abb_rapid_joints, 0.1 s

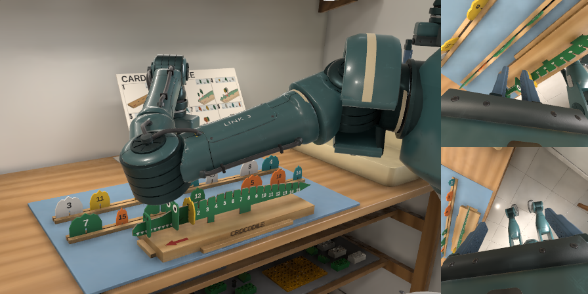R joints 118 7 -90 81 -63 97 -104, 415 39 330, 0 0 -100, 0 -100 0, 110. L joints -59 51 76 116 78 -108 -17, 177 562 133, 0 -1 -100, -8 -100 1, 23. Torso joints 372. Base. Camera -638 272 469, 93 21 -31, 24 -97 4
T_ROB_R: MoveAbsJ [117.8,6.6,-90.3,80.7,-63.0,97.0,-104.2], vmax, fine, tool0;
T_ROB_R: g_MoveTo 110.0;
T_ROB_L: MoveAbsJ [-58.6,51.4,76.3,115.9,78.0,-108.2,-16.7], vmax, fine, tool0;
T_ROB_L: g_MoveTo 23.5;
Set_torso [372.0];
Set_base [0.0,0.0,0.0];

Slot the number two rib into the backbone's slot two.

T_ROB_R: MoveAbsJ [117.7,6.6,-90.4,80.8,-63.1,96.9,-104.2], vmax, fine, tool0;
T_ROB_L: MoveAbsJ [-56.4,54.6,73.8,110.7,76.3,-107.3,-37.1], vmax, fine, tool0;
Set_torso [373.2];
